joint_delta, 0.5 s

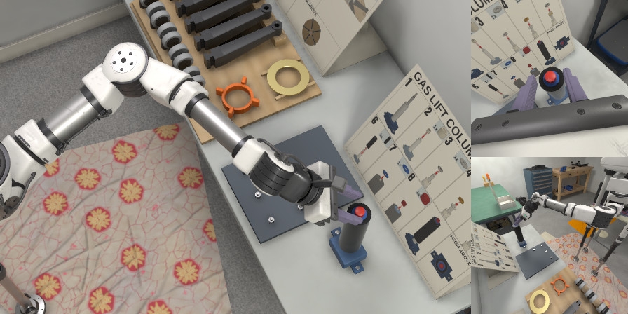R joints -11 104 89 91 115 58 -56, 819 -419 246, 61 -44 -66, -59 -81 0, 45. Torso joints 595. Base. Camera 285 -809 1682, 25 38 -89, 82 -57 -1

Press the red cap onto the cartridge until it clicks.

R431553434599448552480500 B500500500
